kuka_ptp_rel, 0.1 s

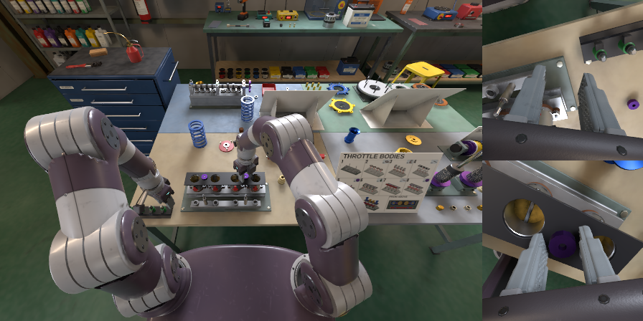R joints -22 35 30 78 0 38 165, 469 -20 910, 0 0 -100, 60 -80 0, 37. L joints 21 9 37 114 0 20 -45, 333 292 935, 0 0 -100, 42 91 0, 38. Torso joints 736. Base. Head 0 52. Camera 18 1 1604, 61 0 -79, 0 -100 0

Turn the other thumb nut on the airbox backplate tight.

R: PTP_REL {A1 -0.07, A2 0.01, A3 -0.06, A4 -0.04, A5 -0.03, A6 0.13, A7 -0.83}
